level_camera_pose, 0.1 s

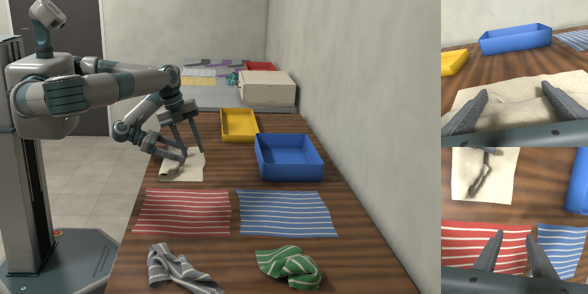R -79 535 1288, 35 94 0, 94 -35 0, 46. L -131 647 1530, 94 34 0, 0 0 -100, 109. Base. Camera 676, 1 37 93, 100 -2 0
R480634572535594500594465500046 L467662632594534500500500400109 B500500500

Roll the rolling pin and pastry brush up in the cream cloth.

L467662632594535500500500400109
